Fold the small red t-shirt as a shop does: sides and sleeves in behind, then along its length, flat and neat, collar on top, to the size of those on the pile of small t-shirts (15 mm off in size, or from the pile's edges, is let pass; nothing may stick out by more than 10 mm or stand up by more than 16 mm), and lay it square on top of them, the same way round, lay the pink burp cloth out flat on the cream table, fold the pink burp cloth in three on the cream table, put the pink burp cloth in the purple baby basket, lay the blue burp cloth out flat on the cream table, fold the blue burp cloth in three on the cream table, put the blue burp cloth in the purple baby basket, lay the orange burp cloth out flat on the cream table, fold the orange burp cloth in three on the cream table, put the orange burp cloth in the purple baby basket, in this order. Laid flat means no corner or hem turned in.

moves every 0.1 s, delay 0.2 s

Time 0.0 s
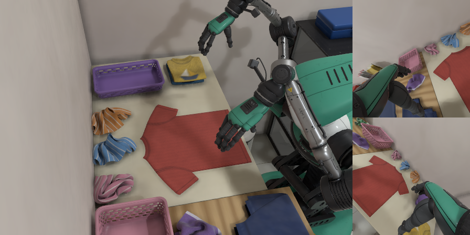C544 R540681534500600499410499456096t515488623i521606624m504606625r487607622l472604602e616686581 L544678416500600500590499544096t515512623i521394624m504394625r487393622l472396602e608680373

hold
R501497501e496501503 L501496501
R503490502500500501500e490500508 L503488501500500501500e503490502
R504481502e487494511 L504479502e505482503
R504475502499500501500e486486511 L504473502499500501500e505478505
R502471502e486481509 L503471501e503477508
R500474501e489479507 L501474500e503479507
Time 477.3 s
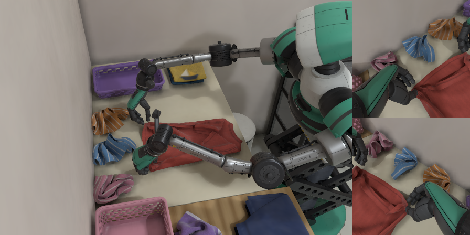C544 R469739495535592484410528466010t515534624i521560625m504559625r488559621l472561609e547699552 L478740440526592529596471505015t516468624i521438625m504438625r488438622l473437609e570706408

R502486509501491507500t500498500i500502500m500502500r500502500l500502500 L506486491496509506500t500503500i500497500m500497500r500497500l500497500
R504486510501490508500t500494500i500506500m500506500r500506500l500506500 L508487490496509506500t500507500i500493500m500493500r500493500l500493500
R505486510502490508500t500498500i500502500m500502500r500502500l500503500e506496517 L510487490496510507500t500503500i500497500m500498500r500498500l500498500
R506487511502490509500t500493500i500507500m500507500r500507500l500508500e508496518 L512488490495511507500t500505500i500496500m500496500r500496500l500496500e509506480
R508488511502489509500t500498500i500502500m500501500r500501500l500502500e510498519 L514489491495511507500i500498500l500497500
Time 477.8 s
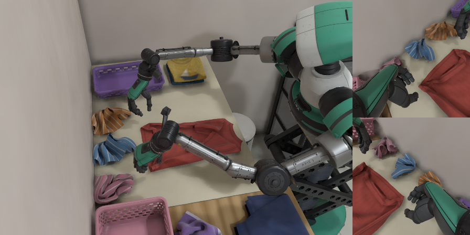C544 R469732500526596491414519453025t515527624i521567625m504567625r488568622l472570609e549697558 L481732435520596519598481492032t515476624i521430625m504430625r488429622l473427609e572707402

R510489511502488509500t500495500i500505500m500505500r500505500l500504500 L515489491495512508500m500498500r500498500
R511490511502488509500t500498500i500502500m500502500r500502500l500501500 L517490491495512508500i500498500m500498500r500498500
R511491512501488509500t500497500i500503500m500503500r500503500l500503500 L517491491495512508500t500501500
R511491512501488509500t500498500m500502500r500502500 L517492492495512508500t500501500l500499500
R511493512500488509500t500498500 L517493492497512507500
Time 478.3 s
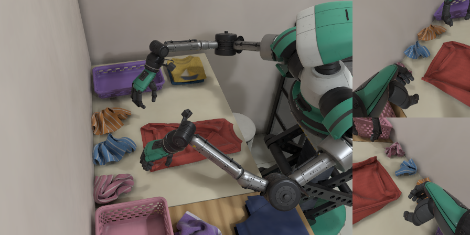C544 R473726506510599498423507436036t515521624i521573625m504573625r488573622l472575609e554696568 L489727430508599506596494472038t515480624i521426625m504426625r488426622l472424609e578711392

R511493512499488507500t500498500i500502500m500502500r500502500l500502500 L516493492499512506500t500502500i500499500m500499500r500499500l500499500
R511493513497488505500r500501500 L516493492501512506500
R512493512495488504500t500498500r500501500 L516494492503512505500i500499500m500499500r500499500l500499500
R512495512495489503500 L516496493503512504500
R512495511495489503500i500501500m500501500r500501500l500501500 L515496494503511504500t500501500i500499500m500499500r500499500l500498500
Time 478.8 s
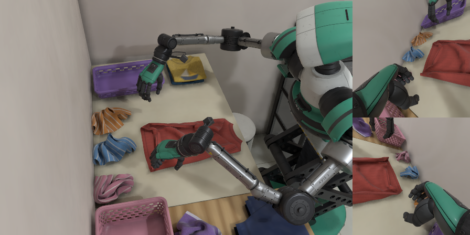C544 R478723513497600496439495421042t514519624i521575625m504576625r488576622l472578609e561696578 L497723425495600503588505452042t515482624i521425625m504425625r488424622l472423610e586715383

R512496511496490502500 L515496494503510504500
R512497510496490502500t501499500r500501500 L514497495503509503500t500501500i500499500m500499500r500499500
R512497509496491502500 L514497495503509503500
R511498509497492502500 L513498496503508503500
R507499505498495501500 L508499498501505502500
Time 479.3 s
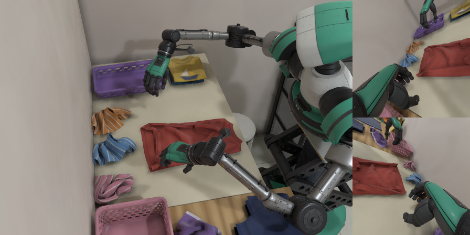C544 R484721518493599487456485412044t515517624i521576625m504576625r488577622l472579609e568696584 L504721423489599509576514437044t515483624i521424625m504424625r488423622l472421610e594718377

hold
L500500500
hold
R500499500
hold
